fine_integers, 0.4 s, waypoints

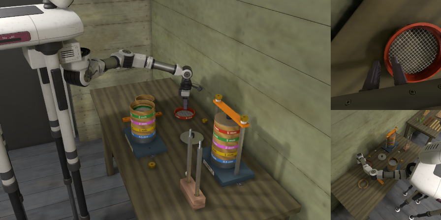R 868 24 789, 0 -1 -100, -65 -76 1, 24. Base. Camera -88 -1309 1673, 45 75 -49, 85 -52 0
86825,2400,78879,29361,-10897,52,2351,0,0,0

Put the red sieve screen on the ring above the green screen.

86825,2400,78079,29463,-10933,115,0,3,-11,0
